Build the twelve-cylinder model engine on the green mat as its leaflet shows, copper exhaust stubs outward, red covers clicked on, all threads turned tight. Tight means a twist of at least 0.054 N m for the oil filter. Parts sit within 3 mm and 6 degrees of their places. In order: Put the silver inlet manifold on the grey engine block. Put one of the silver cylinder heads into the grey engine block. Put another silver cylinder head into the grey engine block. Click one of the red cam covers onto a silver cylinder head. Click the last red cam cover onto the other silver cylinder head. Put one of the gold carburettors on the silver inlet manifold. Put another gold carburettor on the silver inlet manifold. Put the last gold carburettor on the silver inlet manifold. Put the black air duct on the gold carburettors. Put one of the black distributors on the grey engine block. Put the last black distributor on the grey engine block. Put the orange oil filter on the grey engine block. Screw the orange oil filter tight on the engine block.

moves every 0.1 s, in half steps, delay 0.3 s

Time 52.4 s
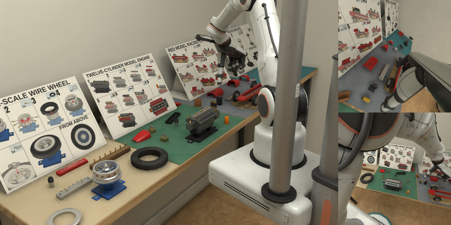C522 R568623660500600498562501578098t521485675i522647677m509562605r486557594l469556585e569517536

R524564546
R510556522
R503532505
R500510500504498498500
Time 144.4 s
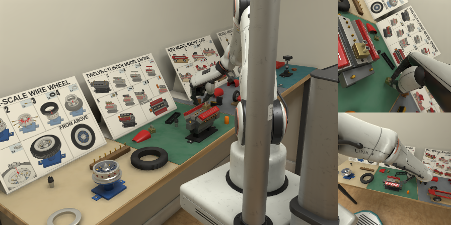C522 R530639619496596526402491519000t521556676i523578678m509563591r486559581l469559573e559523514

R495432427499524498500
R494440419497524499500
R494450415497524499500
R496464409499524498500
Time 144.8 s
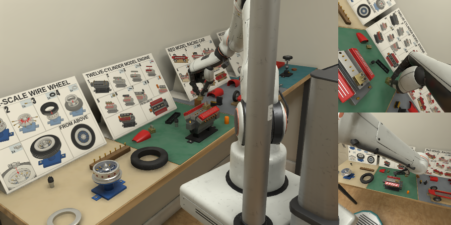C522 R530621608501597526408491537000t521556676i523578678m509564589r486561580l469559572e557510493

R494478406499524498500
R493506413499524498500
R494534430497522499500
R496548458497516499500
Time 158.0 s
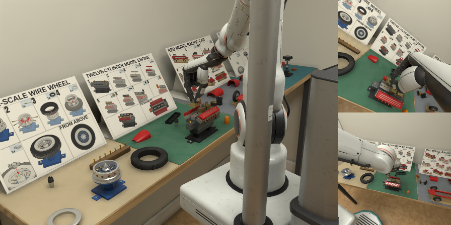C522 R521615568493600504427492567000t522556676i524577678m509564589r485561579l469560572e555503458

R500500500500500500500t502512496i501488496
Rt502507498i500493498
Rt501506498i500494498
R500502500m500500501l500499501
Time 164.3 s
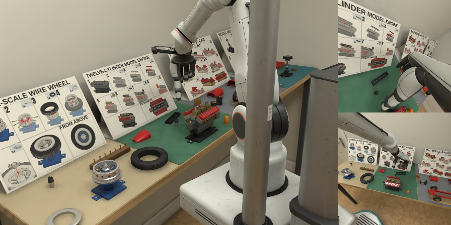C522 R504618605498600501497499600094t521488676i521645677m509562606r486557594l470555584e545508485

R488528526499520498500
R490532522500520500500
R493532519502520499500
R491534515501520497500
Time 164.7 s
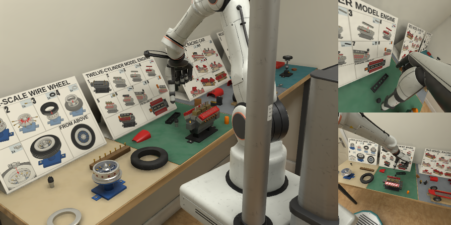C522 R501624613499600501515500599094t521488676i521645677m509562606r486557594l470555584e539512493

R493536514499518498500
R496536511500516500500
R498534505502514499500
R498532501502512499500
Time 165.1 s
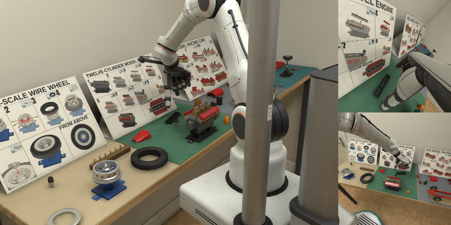C522 R499632617499600500530500596094t521488676i521645677m509562606r486557594l470555584e534517501

R498528501502510499500
R500518500500506500500
hold
hold
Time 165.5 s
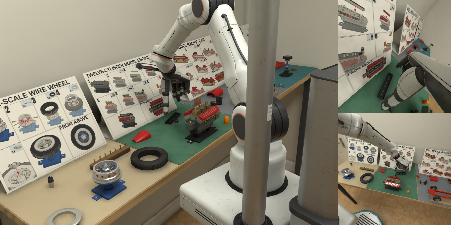C522 R498640619500600500539500592094t521488676i521645677m509562606r486557594l470555584e530521506

hold
hold
hold
R503498497
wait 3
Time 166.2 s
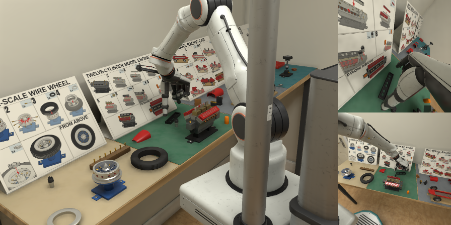C522 R498641619500600500541500591094t521488676i521645677m509562606r486557594l470555584e529523508

R502508499
R501520497
R501530497499502498500
R501532497
R500534500
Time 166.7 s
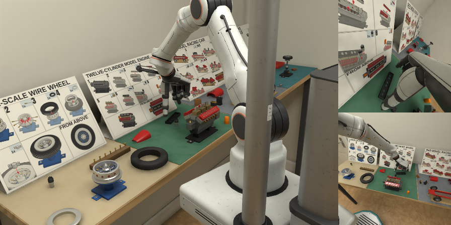C522 R498643618500600500541500591094t521488676i521645677m509562606r486557594l470555584e529523508

R502532499
R502524499
R501516497
hold
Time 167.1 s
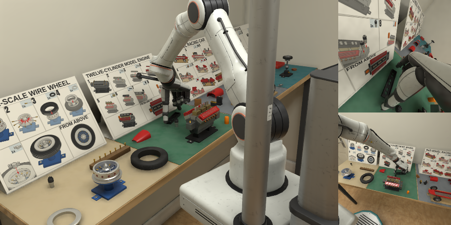C522 R498651618501600499542500591094t521488676i521645677m509562606r486557594l470555584e527526511

hold
R501496497t500504501i500497501
R502492499t500510501i500491501
Rt500513500i500488500
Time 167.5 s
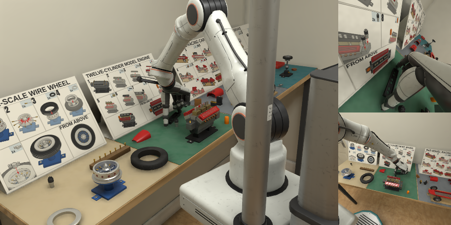C522 R498653618501600500542500591094t521488676i521645677m509562606r486557594l470555584e527527512

Rt500510499i500490499
Rt500509499i500491499
Rt500506502i500493502m500500498r500500499l500500499
Rt501516503i501484503m500499495r500500496l501500496
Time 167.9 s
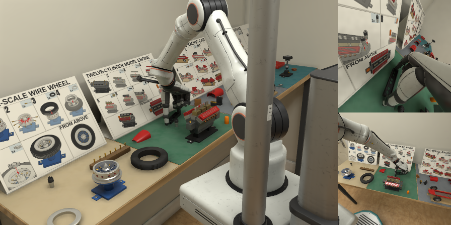C522 R498653618501600500542500591078t521499677i521634678m509562606r486557594l470555584e527527512

Rt501525502i501475502
Rm500500495r500500496l501501496
Ri501476501m500500495r500500496l501501496
Rr500500496
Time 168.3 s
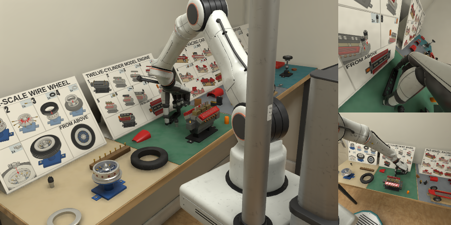C522 R498653618501600500542500591075t521500678i521632679m509562602r486557591l470555582e527527512

Rm500500496r500501496l500501497
Rm500500496r500501496l500501497
hold
Rm500500496r499501496l500501497
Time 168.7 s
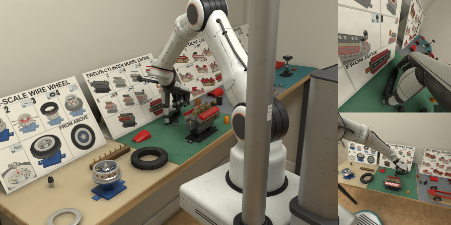C522 R498653618501600500542500591075t522501678i521632679m509562596r486557586l470557577e527527512

R501492497
R501470497m500501497r499502498l500501498
R502444495500502500500
R509420487500506500500t500524501m500502499r500502499l500501499
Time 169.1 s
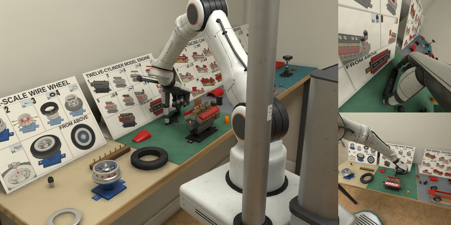C522 R498652618501600500542500591075t522501678i521632679m509562591r486558582l470558574e527527512

R517406475500510500500
R526406462500510500500
R532412450498510501500
R539422440497510499500
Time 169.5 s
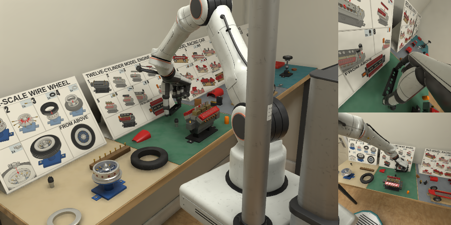C522 R500639617500600500545500590076t521501678i521632679m509564589r486560580l469559572e529522507

R544430433497512499500
R550440426497512499500
R553448423497510499500
R555458420497510497500
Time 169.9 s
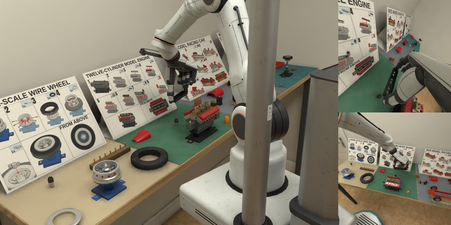C522 R507621605500600501552499586076t521501678i521632679m509564589r486560580l469560572e536512493

R558470416497512497500
R558490416497510499500
R554510422497510499500
R536530448497508497500
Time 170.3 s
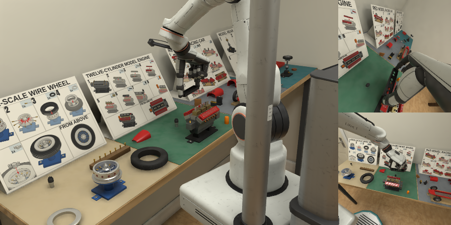C522 R517611591500600501558499582076t521501678i521632679m509564589r486560580l469560572e545505476

R517542475497506497500
R506530493
hold
hold
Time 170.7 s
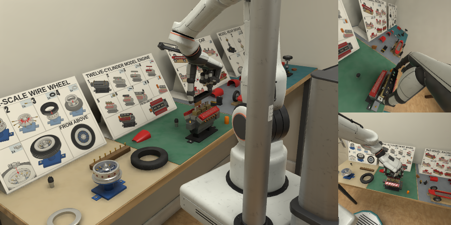C522 R527614575500600501563499577076t521501678i521632679m509564589r486560580l469560572e552503463

hold
hold
R501504497
R501510497498498501500
R500512500
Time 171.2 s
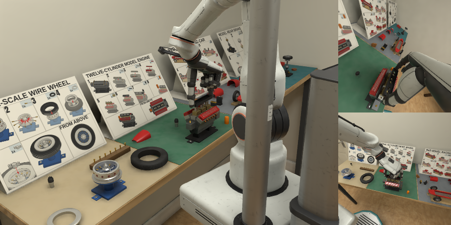C522 R528616575501600500564500577076t521501678i521632679m509564589r486560580l469560572e551503465

R500508500
R502504499
R503502501
hold
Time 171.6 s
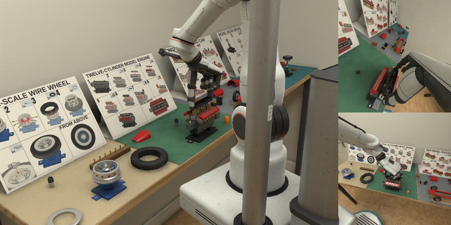C522 R528618574501600499564501577076t521501678i521632679m509564589r486560580l469560572e551503466

R500500500
R499500498
R498500496
hold
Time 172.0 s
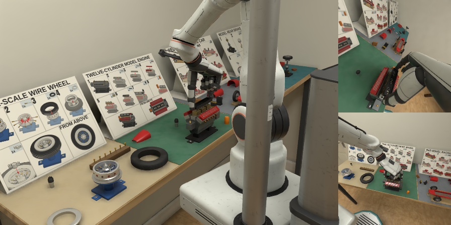C522 R528619575501600499564501577076t521501678i521632679m509564589r486560580l469560572e550503466

R504498498
R504500498
R502502499
R500504500
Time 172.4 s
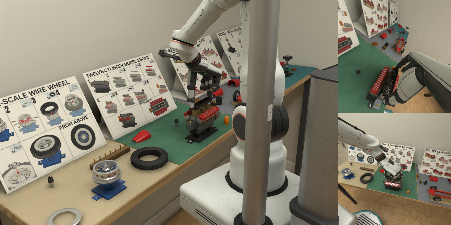C522 R527619574501600499564500577076t521501678i521632679m509564589r486560580l469560572e550503466

R500506500
R500508500
R500510500
R502512499
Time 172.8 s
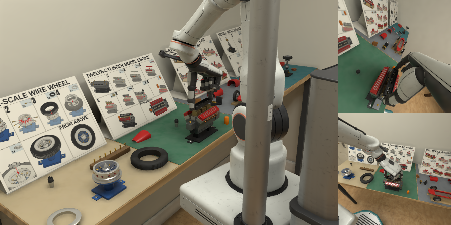C522 R528620574501600499564500577076t521501678i521632679m509564589r486560580l469560572e550503466

R502512499
R502508499
hold
R500500500
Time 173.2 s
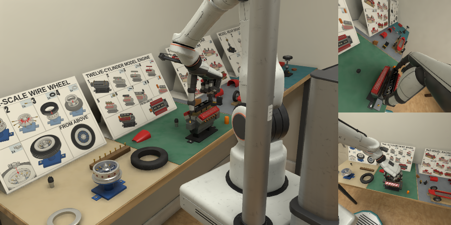C522 R528623574501600499563500577076t521501678i521632679m509564589r486560580l469560572e550503468

hold
R502500499
hold
hold
hold
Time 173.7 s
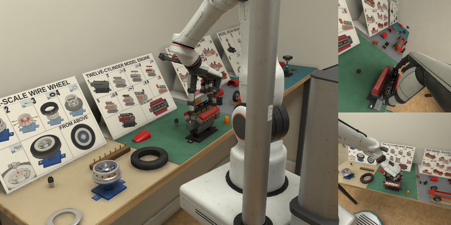C522 R528622575501600499564500577076t521501678i521632679m509564589r486560580l469560572e550503468

R501500497t500523501r500501499
R501502497t500511501i501489501
Rt500499500i499500500r500499500
Ri500501500r500499500
R502500499t500498500i500501500
R502498499i500501500
R500494500t500499500
R500486500
R499476498
R502468499t500499500i500502500m500499505r500499502l501498503
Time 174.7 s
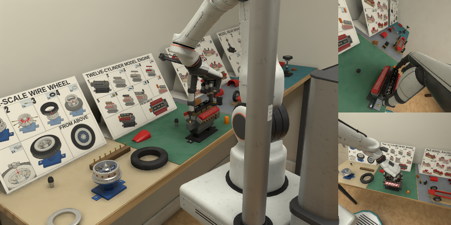C522 R528623574501600499564500577080t521498677i521634678m509564589r486560580l469560572e550503468

R502464499t500498500i500503500m500499508r500498509l500498505
R500476500t500497500m500499508l501497508
R500492500i501502500m500500508r500499504l501498506
Rm500499507r500500503l500500504
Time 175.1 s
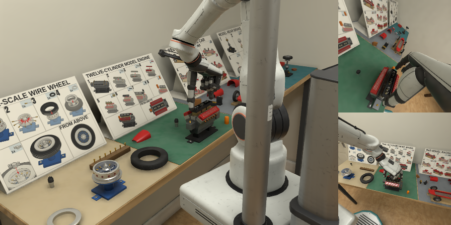C522 R528618574501600499564500577081t521497677i521635678m509564590r486560580l469559573e551503466

Rm500499506r500500503l500500502
R498496496500498500500i500498500r500499506l501499504
R483482488500496500500t501506500i500492500m500500502
R464470475500494500500t501509500i500489500l501500502
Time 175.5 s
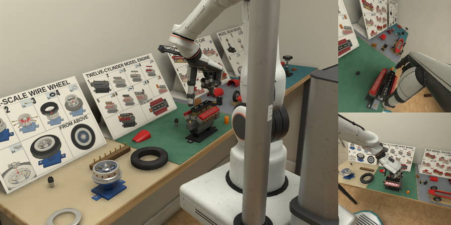C522 R528615575501600499563500577085t521494677i521639678m509562602r486558588l469556581e551503464

R439468458502490499500t500508499i499490499
R420476446500486500500t500508499i500490499
R412486442501486502500t500509500i500489500
R409492441501486502500t500511500i500487500
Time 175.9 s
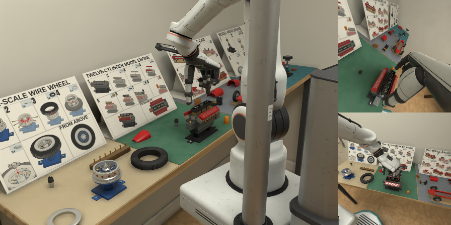C522 R525613573501600499562500579078t521498677i522633678m509562605r486557594l470555584e553503462

R409496441498486501500t500511500i500487500
R409498441498486501500t500509500i500488500
R409500441499486503500t500510500i500488500
R411502440497484503500t500510500i500496500
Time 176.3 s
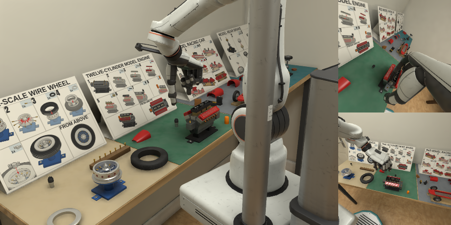C522 R508608562501600502554498584059t522510677i521618678m509562605r486557594l470556585e555503458

R412504442497484503500t500510500i500495500
R409504441499486503500t500499500i500499500
R409506441499486503500t500504499i500492499m500500499r500501498l500500499
R410508442498486501500t500503500i500498500m499500500r499500500l500500501
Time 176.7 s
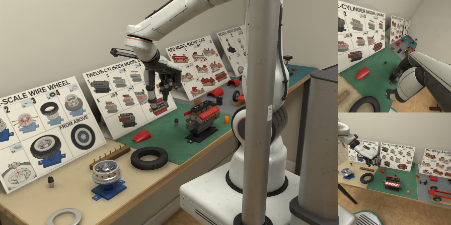C522 R485608547501600503544497590037t521524677i521602678m509562605r486557594l470556585e552503459

R412510442498486501500t500505500l500500501
R412512442499486503500t500504500m500500501r500500501
R412512442499484503500t500508499i500492499m500500498r500501498l500500498
R409514441499484503500t500502500i499500500m500501500r500501500l500500499
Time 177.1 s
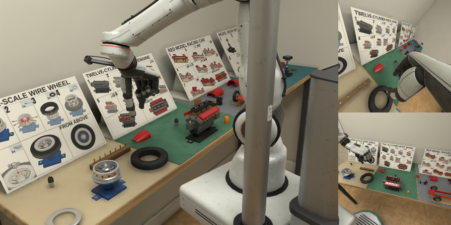C522 R468609536501600504536496593030t521528676i522598677m509562605r486557593l470556584e544503462

R409516441499486503500m500500501r500500501
R412518442499486503500r500500501l501500501
R412520443499486503500i500501500
R412522443499486503500
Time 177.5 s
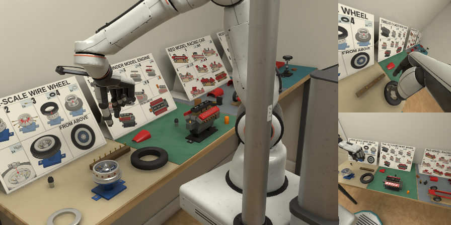C522 R445612521501600505524495597021t522536676i522595678m509562604r486558593l469556584e533505463

R412524442499484503500
R414528443499484503500
R415534444501486502500
R418540445501486502500
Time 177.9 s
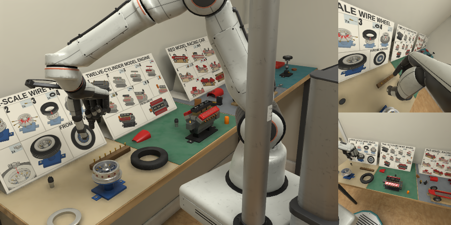C522 R426616509501600506515494599025t521534677i522599678m509562606r486557594l470556585e519510461

R424550449501484502500
R433560456501486502500
R456562472499488503500
R478556486499492503500
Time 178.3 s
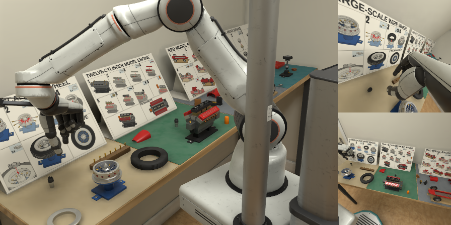C522 R407623496501600506504493600025t521534677i522599678m509562606r486557594l470556585e504518458

R494534496
hold
hold
hold
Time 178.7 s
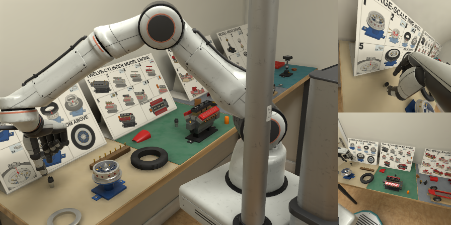C522 R396636489501600507496493600025t521534677i522599678m509562606r486557594l470556585e494527455

hold
hold
R503498501
R503498503
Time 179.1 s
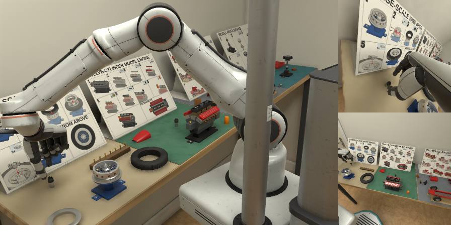C522 R396638489500600507496493600025t521534677i522599678m509562606r486557594l470556585e494527455

hold
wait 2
R507508501t500505500i500496500
R511520504501500502500
R511528504t500505500i500496500
